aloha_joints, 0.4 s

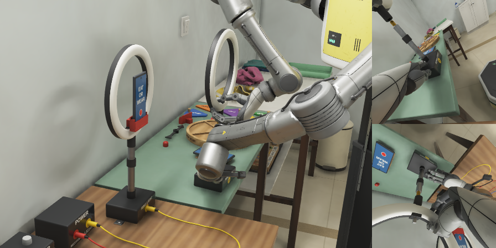R joints 101 7 -123 118 -125 97 -162, 460 -135 1061, 73 -69 0, 27 29 -92, 21, tips 15 32 134, 24 69 135, 6 69 135, -11 65 131. L joints 55 22 -89 75 112 -35 -73, 496 -54 790, -5 -14 -99, 34 93 -15, 41, tips 31 -105 101, 29 -156 103, 5 -169 106, -19 -158 104. Torso joints 894. Base. Camera 1034 1139 1490, -33 -88 -33, -94 34 4
[0.967, 0.381, -1.555, 1.314, 1.950, -0.618, -1.276, 0.40, 0.031, -0.105, 0.101, 0.029, -0.156, 0.103, 0.005, -0.169, 0.106, -0.019, -0.158, 0.104, 1.765, 0.122, -2.138, 2.064, -2.190, 1.695, -2.821, 0.20, 0.015, 0.032, 0.134, 0.024, 0.069, 0.135, 0.006, 0.069, 0.135, -0.011, 0.065, 0.131, 0.894, 0.000, 0.000, 0.000]

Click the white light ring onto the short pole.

[0.978, 0.363, -1.586, 1.297, 1.927, -0.609, -1.244, 0.25, 0.031, -0.105, 0.101, 0.029, -0.152, 0.107, 0.005, -0.160, 0.115, -0.018, -0.154, 0.108, 1.756, 0.145, -2.122, 2.031, -2.152, 1.679, -2.879, 0.06, 0.015, 0.065, 0.121, 0.023, 0.050, 0.128, 0.006, 0.059, 0.131, -0.011, 0.059, 0.129, 0.894, 0.000, 0.000, 0.000]
